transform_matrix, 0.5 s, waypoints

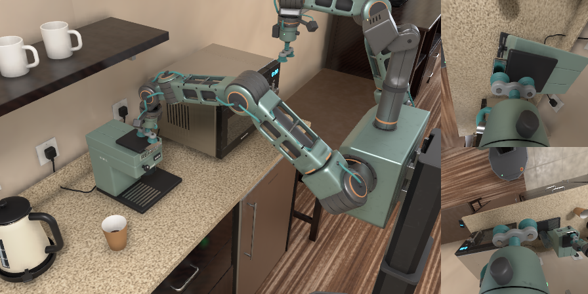R 391 -14 552, 0 0 -100, 0 100 0, 40. L 727 289 295, 26 0 -97, 97 0 26, 40. Camera -139 1138 1073, 46 -68 -57, -83 -56 1
right matrix: -1.000 0.000 -0.004 0.391 0.000 1.000 0.000 -0.014 0.004 0.000 -1.000 0.552; gripper: 0.040
left matrix: 0.000 0.966 0.258 0.727 1.000 0.002 -0.004 0.289 -0.005 0.258 -0.966 0.295; gripper: 0.040

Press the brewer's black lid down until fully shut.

right matrix: -1.000 -0.001 -0.001 0.388 -0.001 1.000 0.001 -0.014 0.001 0.001 -1.000 0.553
left matrix: -0.001 0.970 0.243 0.666 1.000 0.001 0.000 0.289 0.000 0.243 -0.970 0.363
